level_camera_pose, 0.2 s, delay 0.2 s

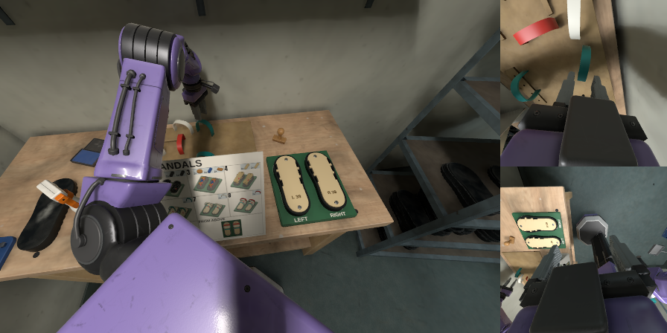R 422 201 89, 0 100 0, 30 0 -95, 94. L -212 525 639, 0 100 0, 40 0 92, 34. Base. Head 34 55. Camera 650, 0 82 57, 100 0 0
R606550272500600500530500405094 L447631410500600500540500592034 B500500500 E500500

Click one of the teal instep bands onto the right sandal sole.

L447640410501600500540500592034
